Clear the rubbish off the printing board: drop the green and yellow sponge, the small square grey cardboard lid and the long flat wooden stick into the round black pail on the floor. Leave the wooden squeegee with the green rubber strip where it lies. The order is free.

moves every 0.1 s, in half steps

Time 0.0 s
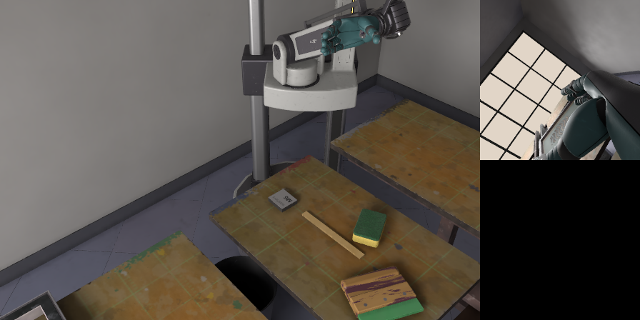C538 R556619512481493402402501519093t515490622i521603619m504605623r487605619l472601598e583639575

R496500498
Rm500499500
Ri498500500m500485501r500493502l500498501
Ri496500500m500461494r500464501l501481507
Ri495500500m501443477r501442485l504457503
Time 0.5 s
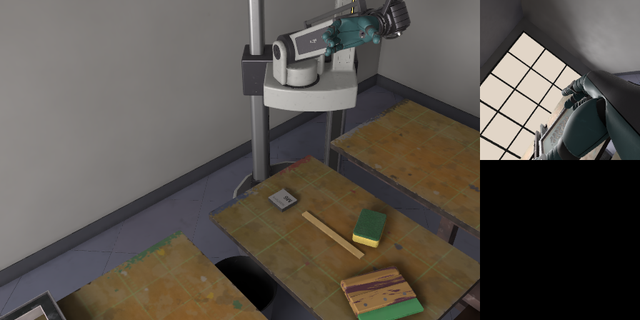C538 R555619512481493402402500519085t515490622i518603619m504577621r487582623l472590604e583639575

Rm502450466r503440464l509440482
Rm502471471r504463462l509453467
Rm501490484r503485473l507476471
Rm501497494r501496488l502494488
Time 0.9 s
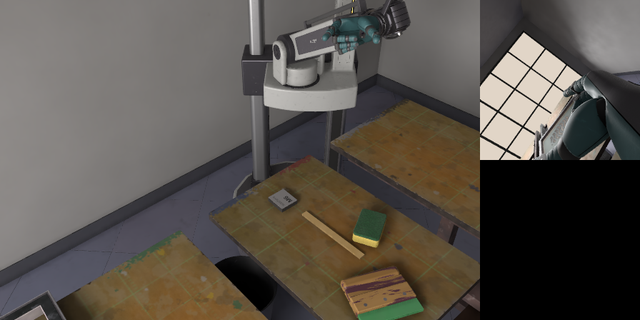C538 R555619512481493402402500519065t515490622i516603619m506537589r491533584l481534577e583639575

Rr500499494l502498494
R498502496504500500500t500504500i499497501
R500506496508500497500t500505500i499496501
R500510494516500497500t500505500i500496501l501500499
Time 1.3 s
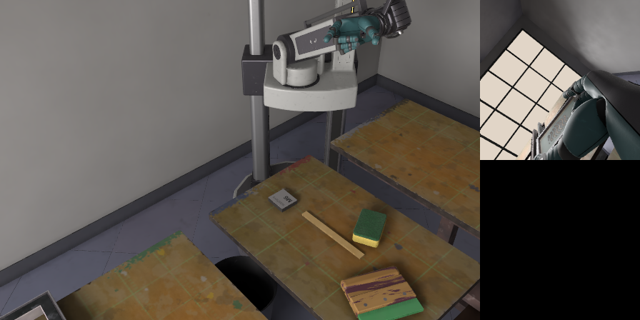C538 R556620512481497402402501519059t515494622i515600620m507536587r491532578l482532571e583638575

R501514492522502494500t500501500i500499500
R503518488528502494500t500512502i500489503m500499498r500499498l501500498
R503522486534502493500t500502500i500503499m500500499r500499500l501500500
R503526486538502493500i500502500
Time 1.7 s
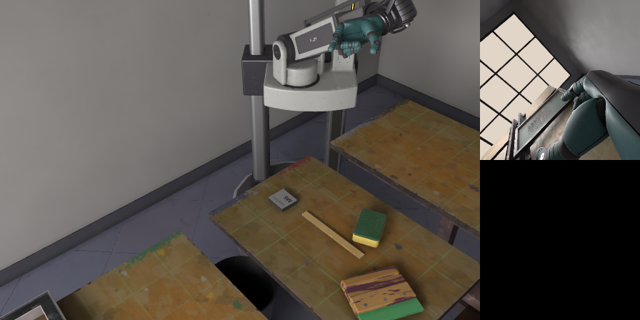C538 R557624510480515403402501521049t515501623i515595621m507536586r491531578l482532570e585634572

R505530484537502491500t500502500i500496501r501500500
R507532481537502491500t500498499i500499500m500500501r500500499
R507536481538502493500
R506540479538502493500
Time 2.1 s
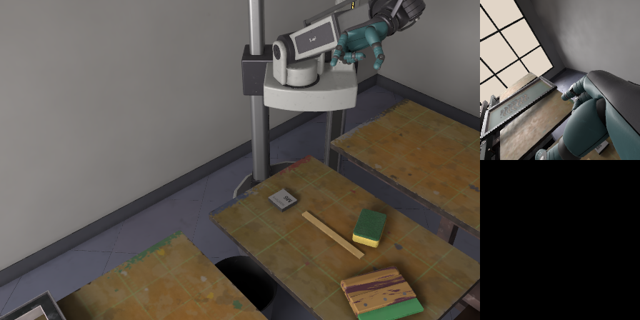C538 R559633507480544413403501523053t515498622i515597621m507536587r491531578l482532570e587628566

R506546475537504491500
R508556471537504491500
R511568467537504491500
R513582463533504491500
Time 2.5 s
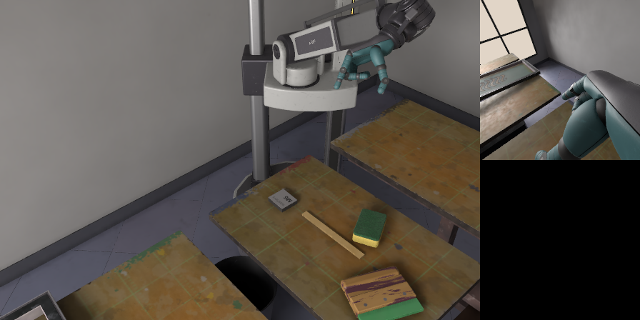C538 R562646501481567428403500526054t515497622i515597620m507536587r491531578l482532570e589628554

R517592461528506494500
R517598461520506494500
R519600460514506495500
R517600461508506497500
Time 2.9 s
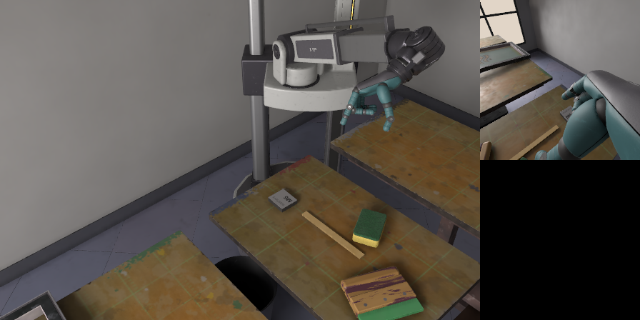C538 R566668493480576438405500530054t515497622i515597620m507536587r491531578l482532570e593640541

R517600463504506498500
R517600463502506498500
R517600463502506500500
R515602463502506500500
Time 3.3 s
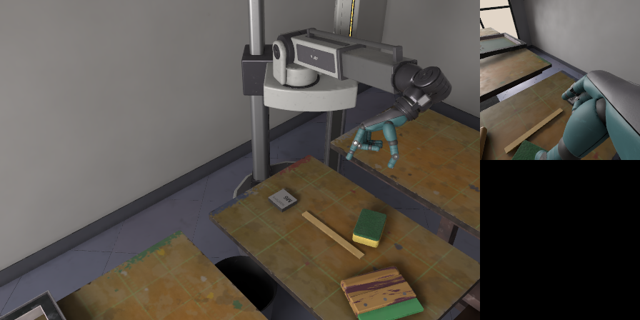C538 R569689485477577440406499535054t515497622i515597620m507536587r491531578l482532570e598657532

R515602465500506498500
R511594467500504498500
R506584469500504500500
R500572476500504500500
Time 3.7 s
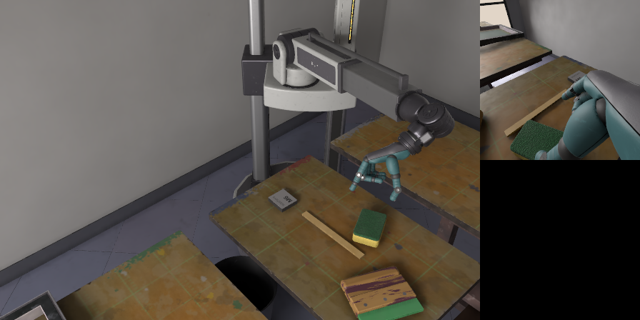C538 R572706479475577441407500538054t515497622i515597620m507536587r491531578l482532570e601674524

R499558482500504498500
R497540488
R495526490
R496514494
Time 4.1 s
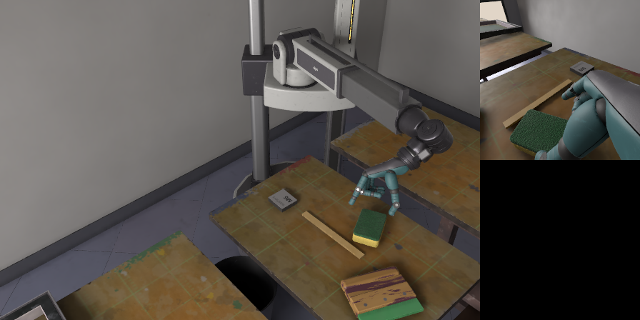C538 R571716476475577441408500539054t515497622i515597620m507536587r491531578l482532570e601683521

hold
hold
R498500500
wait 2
R496500498
hold
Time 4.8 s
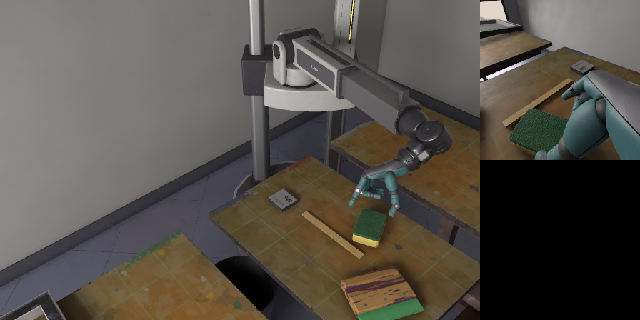C538 R571717476475577441408500539054t515497622i515597620m507536587r491531578l482532570e601683521

hold
R498500500500502500500t500501500
R502508498500504500500t500503500i500497501
R508518495500506500500t500505501i500496501m500500499
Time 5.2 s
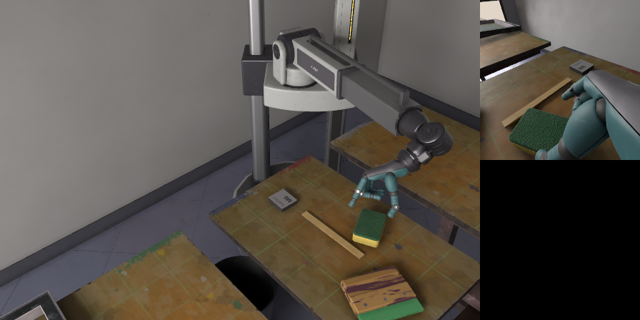C538 R571717476474577441409500541053t515499622i515597621m507536587r491531578l482532570e601684520

R507528491500506500500t500501500i500499500
R503532490500506500500t500501500i500499500
R499532490t500505500i500495501m500500499r500500498l500500499
R495528492t500511501i500489502m500498496r500499496l501499497
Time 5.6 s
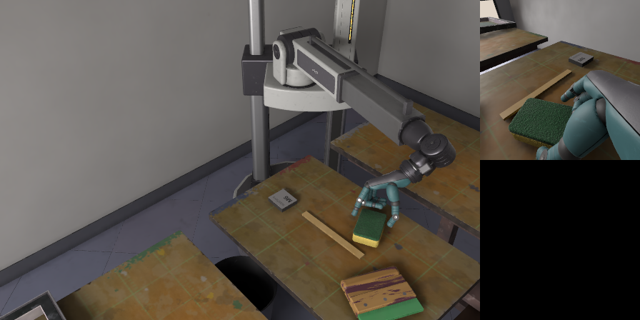C538 R572724474472576442410500544045t515503622i515592622m507536586r491531577l482532570e603689517

R496520494t500512501i500488502m500498496r500499496l502499496
R496514496t500495500i500505499m500501502r500500501l500501502
Rt500492499i500508498l500501502
R498504498t500490499i500510498
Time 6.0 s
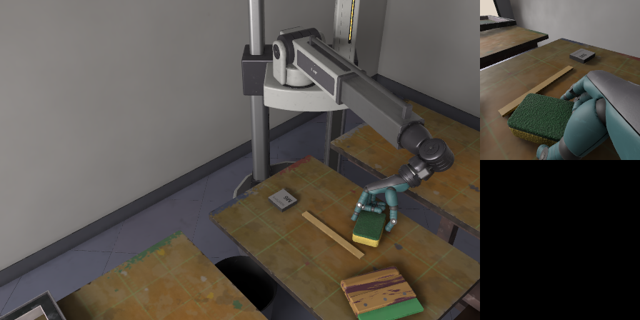C538 R572727474472576442410500544047t515503622i515592621m507536586r491531578l482532569e603692516

Rt500499499i500499500l500501502
Rt500506500i500495501
Rt500510500i500493501
Rt500511500i500493501
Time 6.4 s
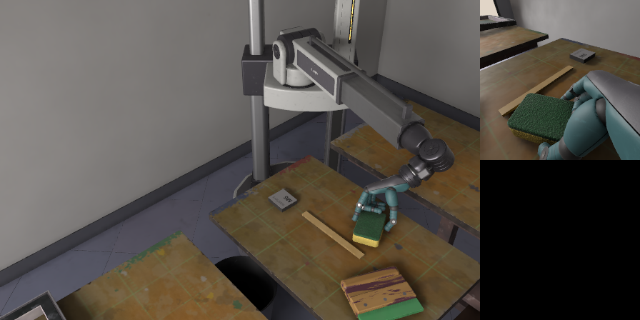C538 R572727474472577442410500544041t515506622i515589622m507536586r491531578l481532570e603692516

Rt500507500i500492501
Rt500499500i500488501m500499500r500500499l501500500
Rt500503500i500484500m500498496r500499496l501499497
Rt500508500i501482500l502499496
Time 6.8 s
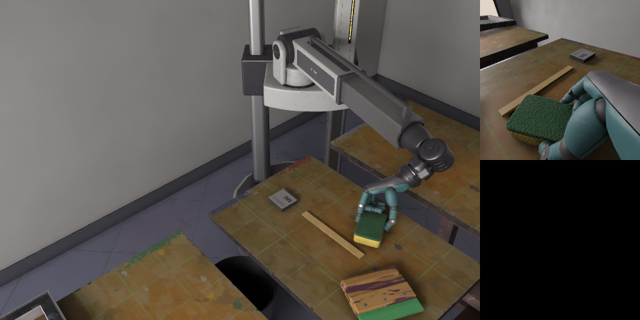C538 R572727474472577442410500544033t515509622i515578623m507535584r491531576l482532569e603692516

R498500498t500510499i501485499m500498496r500499496
R498490498t501512499i501486499m500498496r500499496l502500496
R498478498t501513498i501486498m500499496r500499496l501499496
R498458500t501513498i501487498m500499496r500499496l501499496
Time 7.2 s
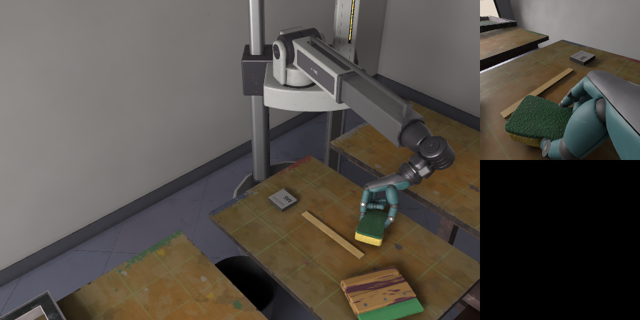C538 R572724473472577442410500544022t515515622i515570623m507533579r492529572l483531563e603690516

R498442500t501513498i501487498m500499496r500499496l501499496
R498438500m500499496r500499496l501500496
R498446498i501489498m500499496r500499496
R498466498t500512498i501488498m500500496r500499496l500500498
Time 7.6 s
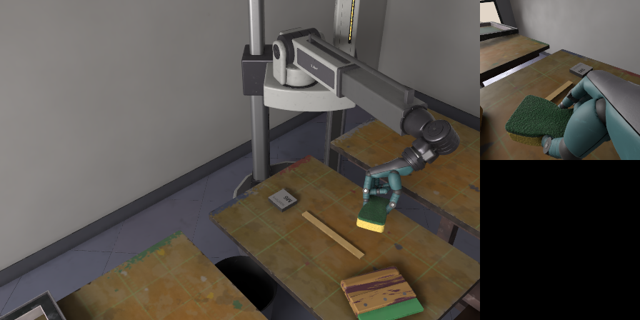C538 R572713474472577442410500544018t515517622i515567623m507532575r492528568l484530559e603680516

Rm500500497r500500496l500501498
Rt501513498m500500497
Rt501513498i502488498m500501498
R496500500t501513498r500501497
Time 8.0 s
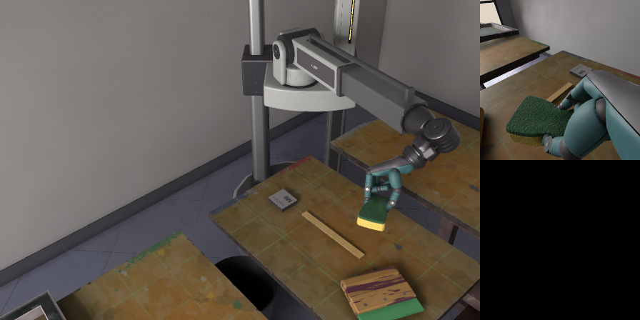C538 R572711473472577442410500544015t515518622i515565623m507532571r492528565l483531557e603679516

R485498509t501514497i502487497
R469496518500502500500t501515497i502487497
R452494530500504500500t501515497
R437494539500504500500
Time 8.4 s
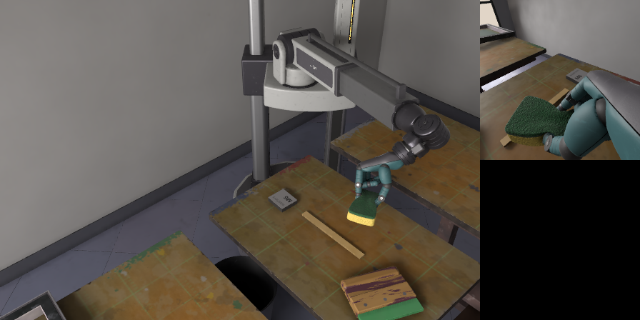C538 R565711478471576443411500546013t515520622i516563622m507533570r492529564l483531556e598678519

R422494550500506500500
R410494559500508500500t501514497
R407494564500508500500t501515497i501487497
R405492564500508502500
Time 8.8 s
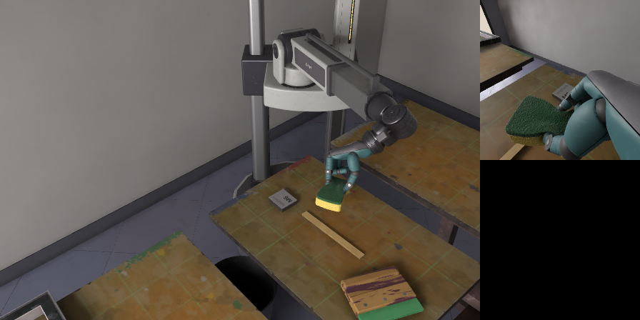C538 R547709491468576444413501549011t515521622i516561622m507533570r492529564l483531556e583678530

R405494562500508502500
R405496562500508500500t501516497i502488497
R405498562500508500500i502488497
R405500562500508500500i502488497
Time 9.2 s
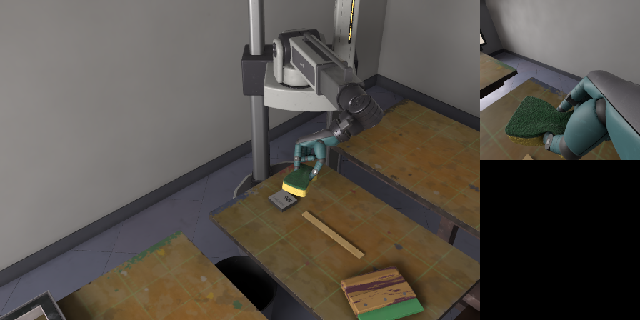C538 R527709504465576445416501554010t515521622i516560622m507533570r492529564l483531556e567677542

R406504560500510500500t501517496i502487496
R406508560500510500500
R406514560500508502500
R406520560500508500500
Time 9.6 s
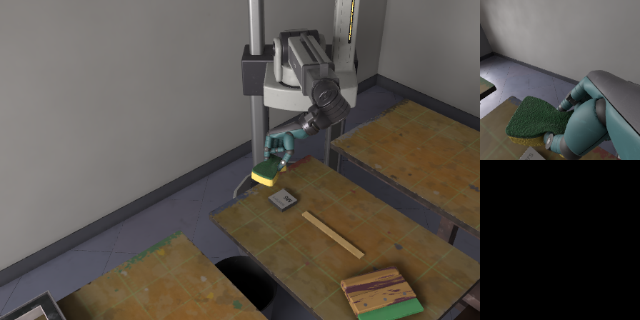C538 R510710516463576447419501558010t514521622i516560622m507533570r492529564l483531556e551679553

R408530557500508500500
R410540555500508500500
R416554551500508498500
R421566544500508498500
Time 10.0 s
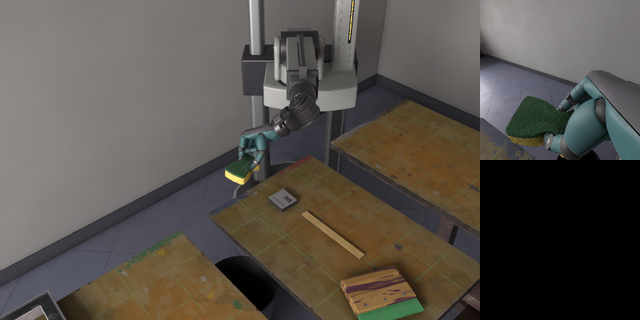C538 R489720529461576448422502563010t514522622i516560622m507533570r492529564l483531556e536686564

R429576538502506498500
R437584535502504496500
R442590533502504496500
R448594530502506496500
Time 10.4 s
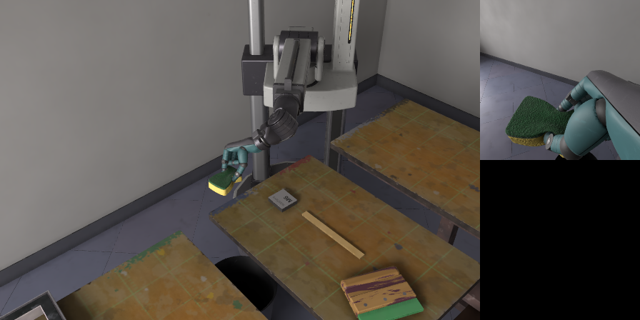C538 R476738537461577450424503565010t514522622i516560622m507533570r492529564l483531556e525699570

R454598530
R460602529500504496500
R466604529500504496500
R474604528500504496500
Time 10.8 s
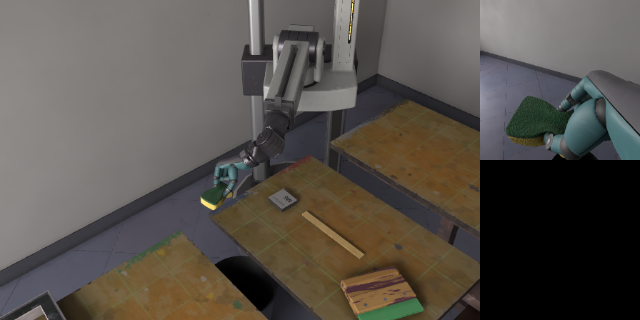C538 R468760543461578451426505567010t514522622i516560622m507533570r492529564l483531556e518715574

R484606527
R492608525502504498500
R500610522502504500500
R505610518502506500500
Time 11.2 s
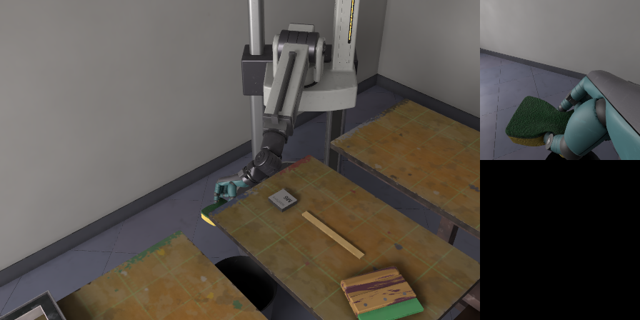C538 R467780548460578452428506569010t514522622i516560622m507533570r492529564l483531556e516733577

R511610515502506500500
R513610515502506500500
R517610513502506502500
R519610511502508502500
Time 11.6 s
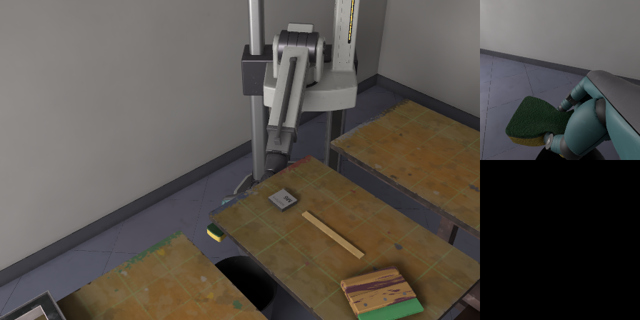C538 R470806551456577454431504572010t514522622i516560622m507533570r492529564l483531556e518753577

R521610510504508500500
R521610510504508500500
R521610508504506500500
R523610506502506500500
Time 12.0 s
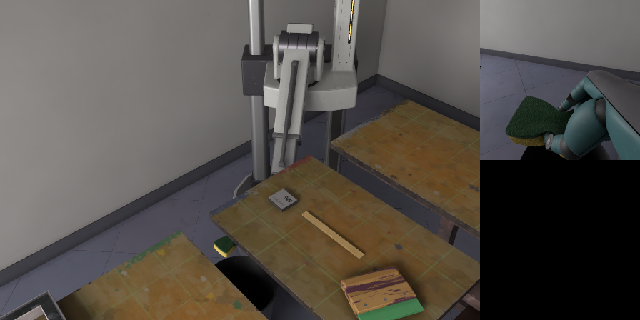C538 R474827553453578458434502575010t514522622i516560622m507533570r492529564l483531556e522774575

R523610506502508500500
R520608504502508500500
R518600503502506500500
R514588503502506498500
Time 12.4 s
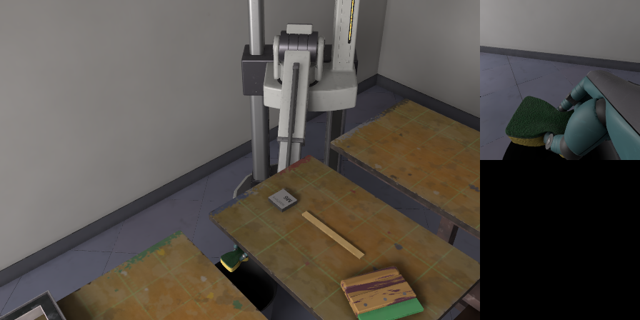C538 R479852555450577461439501579010t514522622i516560622m507533570r492529564l483531556e526795572

R510570503504504498500
R508554501i502488497
R506538502502502500500t501507499i500498500m500500503r500500502l500500502
R502524500t501491501i499518501m500501507r499501506l500500508
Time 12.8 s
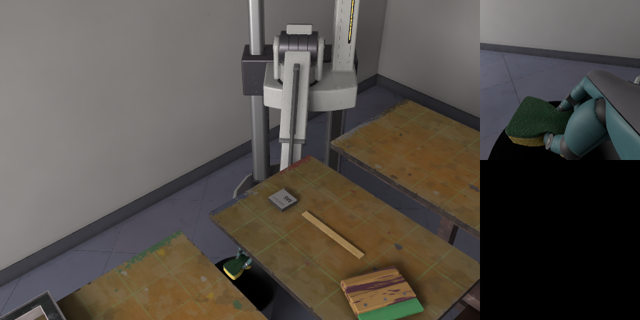C538 R480862555450578463440500580013t514520623i516564622m507533572r492529565l483531557e527807570

R500512500t501480500i499531499m499502513r500500509l500500509
Rt501481499i500529498m500502508r499502510l499501511
Rt500486497i500521496
Rt500495499i500507499m500502505r500501503l500501506
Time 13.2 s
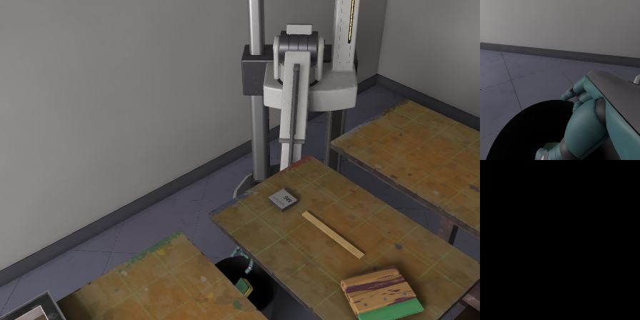C538 R480863555450578463440500580050t515500622i515596621m507535582r491531576l482532568e527808570

Rt500500499i500499500r500501502l500501502
Rt500502501l500501502
hold
hold
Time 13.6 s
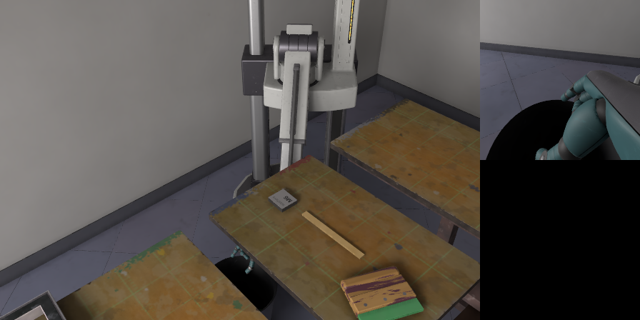C538 R480863555450578463440500580051t515500622i515595621m506536586r491532579l481533571e527808570

hold
hold
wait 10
R498484500t500499500i500505499
R496466500t500501500i500502500
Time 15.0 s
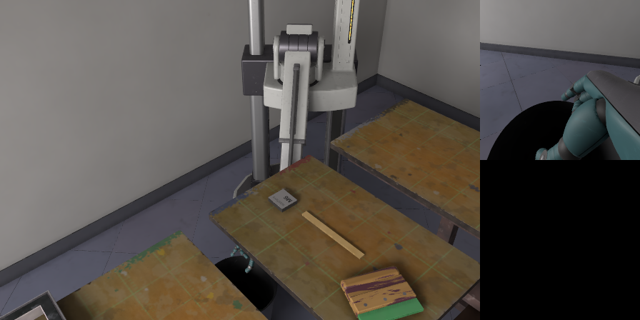C538 R480861555450578463440500580052t515500622i515597620m506536586r491532579l481533571e527807570

R494444498498498500500i500499500
R492426497498496500500i500497501
R486408497498494498500t500504500i500497501r500499499l501500500
R482396495498494498500t501517500i501486502m500499497r500499496l501499498
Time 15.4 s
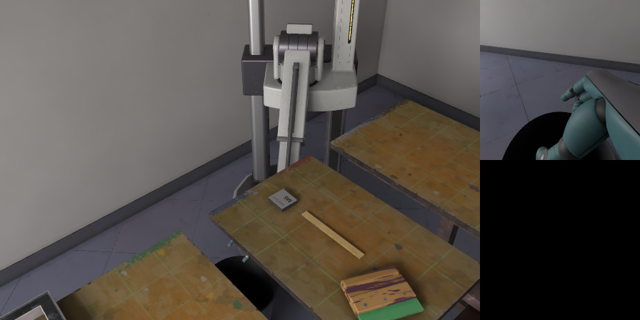C538 R478844555452578460438502578047t515503622i515594621m506536586r491531578l482532570e525792572

R480390496498494500500t500499500i500501500m500500501r500500499l501500500
R477388494498494500500i500503499m500500501l500500501
R475388492498494500500r500500501
R475388492498494500500
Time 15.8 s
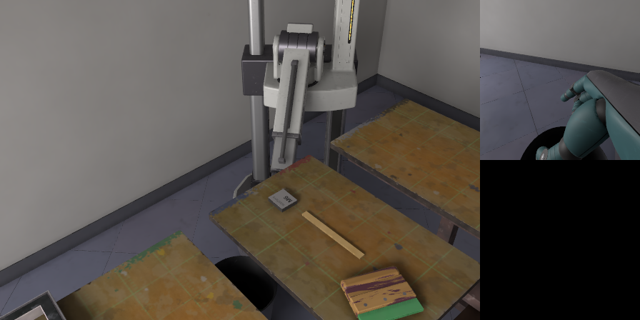C538 R474821554454578458435503576049t515501622i516594621m506536587r491531578l482532570e522771575

R475388492498496500500
R475388490498496498500
R477388488498494498500
R479388486498494500500
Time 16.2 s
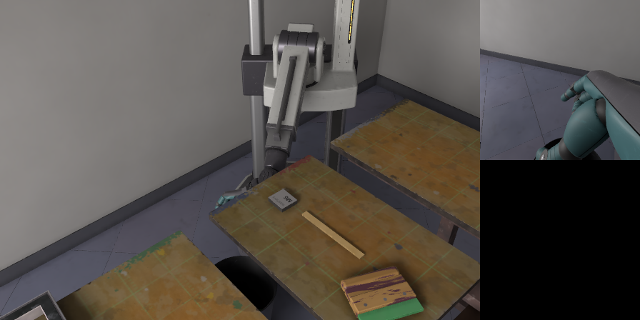C538 R469797552458579455432505573049t515501622i516594621m506536587r491531578l482532571e518749577

R483388483498496500500
R486388481498496498500
R492388479
R498390476498498500500
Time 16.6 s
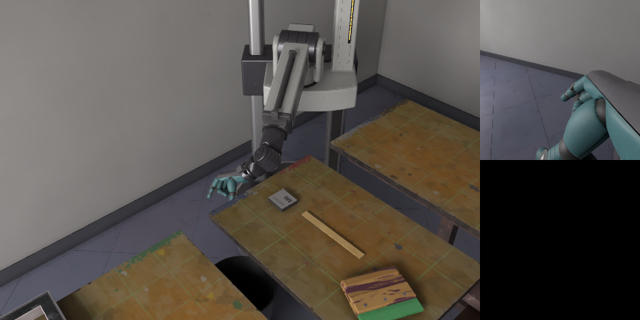C538 R467773549460579454431507572049t515501622i516594621m506536587r491531578l482532571e516729577

R508390471
R518392469500498502500
R528394468
R535396465500500504500
